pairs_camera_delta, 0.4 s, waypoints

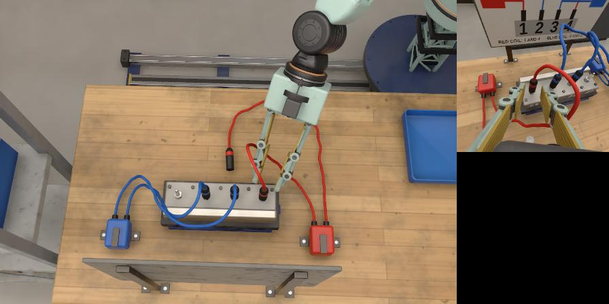R 95 55 1089, -26 87 42, -92 -35 15, 40. Camera 1184, -1 -36 -93

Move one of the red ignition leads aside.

position x=+2 y=-42 z=-9 rotation rx=-2.9 ry=+24.7 rz=+10.8
